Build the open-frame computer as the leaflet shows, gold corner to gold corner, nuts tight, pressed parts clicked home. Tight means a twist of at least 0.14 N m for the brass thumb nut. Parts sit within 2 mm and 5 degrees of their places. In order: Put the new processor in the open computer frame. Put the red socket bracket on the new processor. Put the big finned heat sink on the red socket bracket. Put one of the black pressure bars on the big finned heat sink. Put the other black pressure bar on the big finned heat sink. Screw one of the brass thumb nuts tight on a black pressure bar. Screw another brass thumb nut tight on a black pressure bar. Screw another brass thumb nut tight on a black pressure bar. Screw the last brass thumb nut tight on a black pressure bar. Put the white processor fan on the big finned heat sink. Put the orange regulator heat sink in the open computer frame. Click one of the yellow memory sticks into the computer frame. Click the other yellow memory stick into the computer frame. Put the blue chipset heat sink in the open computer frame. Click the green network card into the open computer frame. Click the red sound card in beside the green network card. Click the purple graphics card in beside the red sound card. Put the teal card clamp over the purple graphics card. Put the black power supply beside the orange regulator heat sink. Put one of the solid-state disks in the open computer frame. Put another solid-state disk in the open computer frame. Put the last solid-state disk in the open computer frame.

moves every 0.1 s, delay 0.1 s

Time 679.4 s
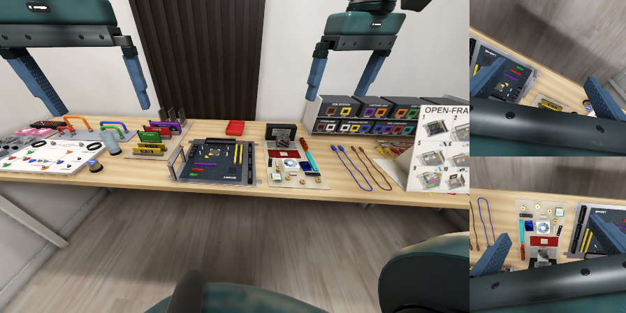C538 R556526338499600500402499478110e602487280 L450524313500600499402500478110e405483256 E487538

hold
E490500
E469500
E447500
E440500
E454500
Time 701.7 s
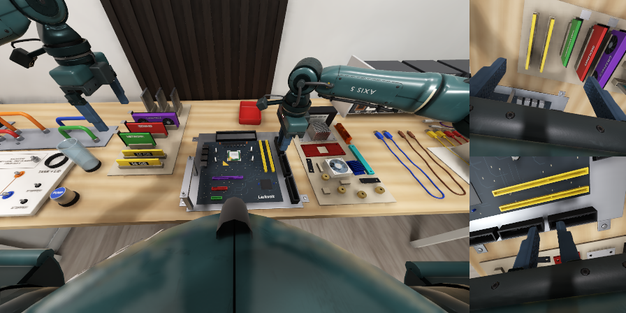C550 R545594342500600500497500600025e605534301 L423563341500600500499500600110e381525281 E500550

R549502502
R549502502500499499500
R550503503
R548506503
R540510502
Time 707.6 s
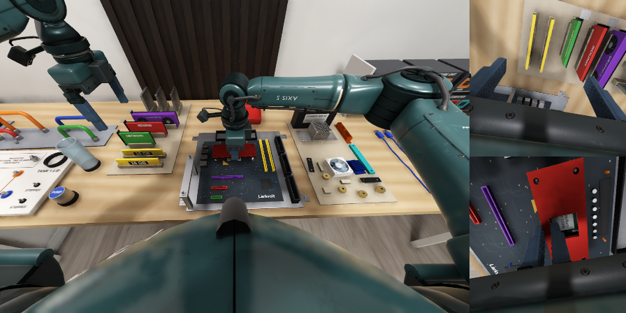C550 R503599335501600499498501600010e574537314 L423562341500600500499500600110e381524282 E500550

R499508500
R500507500
R501505500
R500503500
R500502500
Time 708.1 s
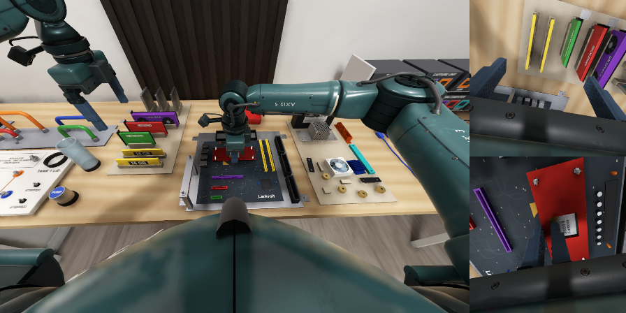C550 R503602335501600499498501600010e574539314 L423562341500600500499500600110e381524282 E500550

hold
hold
R500501500500500500510
R500501500500500500506
hold
hold
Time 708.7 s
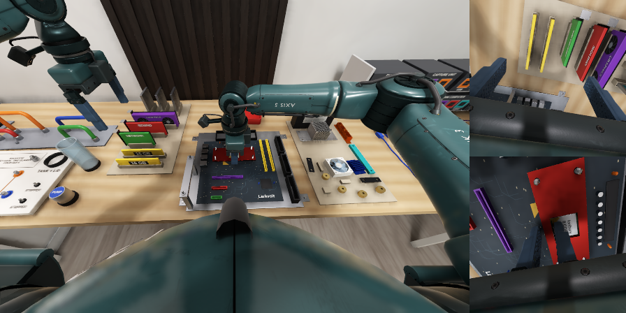C550 R503603336501600500498500600016e574539315 L423562341500600500499500600110e381524282 E500550

R500496500
R501488500500501500500
R506481502500504500500
R514478506500508500500
R522480509500512500500
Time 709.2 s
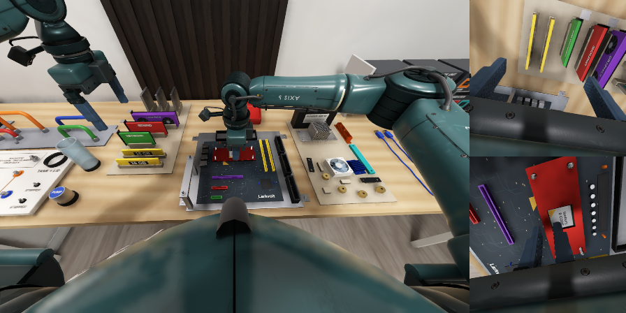C550 R505597336501600500502500600016e575537314 L423562341500600500499500600110e381524282 E500550

R528487511500515500500
R530493512500517500540
R531495512500517500540e522493492
R530496512500517500540
R530496512500517500539
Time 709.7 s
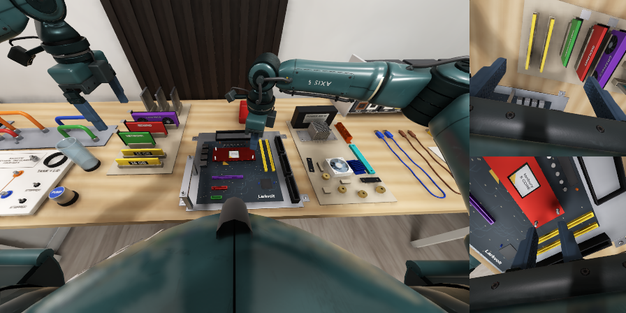C550 R521591342500600500532500595033e587532311 L423562341500600500499500600110e381524282 E500550

R531496513500517499500
R531496513500517499500
R531497512500518500500
R531497512500518500500
R531497513500517500500
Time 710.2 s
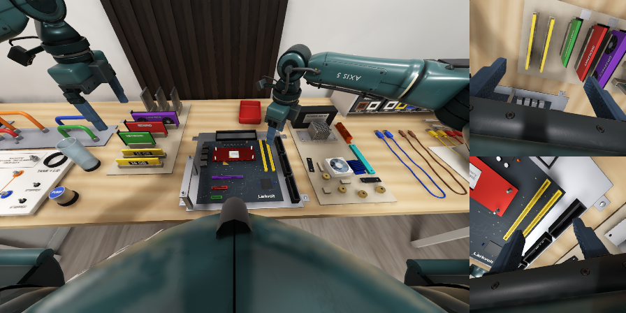C550 R538589349500600500561500579068e598532305 L423562341500600500499500600110e381524282 E500550

R530496513500517500500
R530496512500517500500
R531497512500517500500
R531498512500517499500
R531498513500517499500
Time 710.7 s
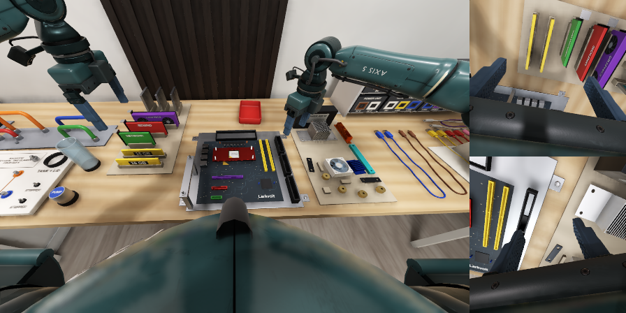C550 R555587355500600499584500555068e605531301 L423562341500600500499500600110e381524282 E500550

R531499513500517500500
R531500512500517500500
R530501512500517500500
R530502513500517500500
R528503512500516500500
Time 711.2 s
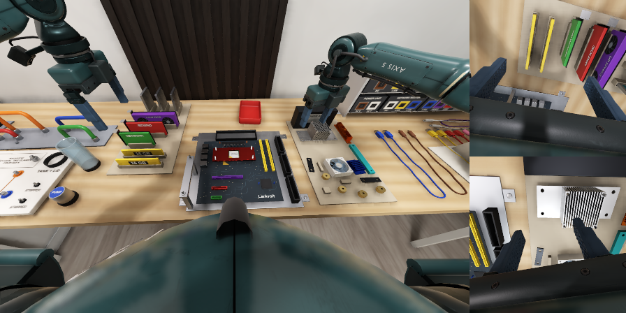C550 R572587362500600499597500524068e609532297 L423562341500600500499500600110e381524282 E500550

R524503509500513499500
R518503507500510499500
R513502505500507500500
R508501503500504500500
hold
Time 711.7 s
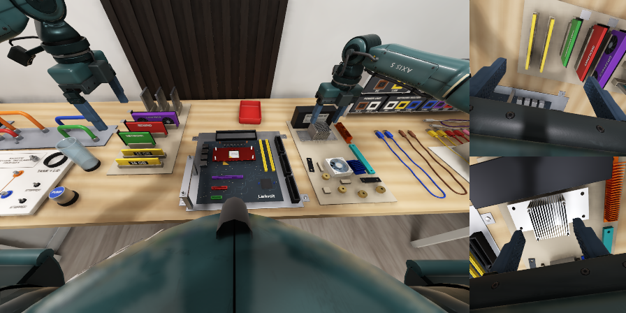C550 R583588366500600499600500504068e610533297 L423562341500600500499500600110e381524282 E500550

hold
hold
R500505500
R500510500501500500500e502500498
R500516500
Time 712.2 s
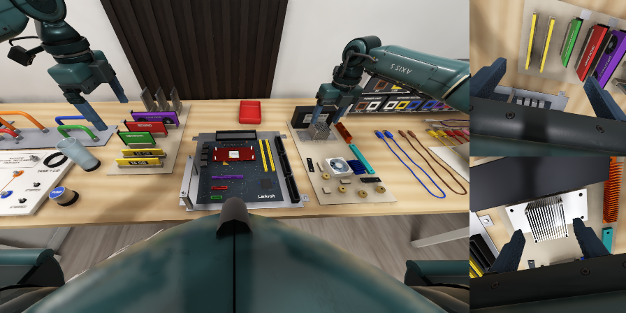C550 R584590366500600499600500504068e610533297 L423562341500600500499500600110e381524282 E500550

R500519500
R500519500
R500514500
R500509500
hold
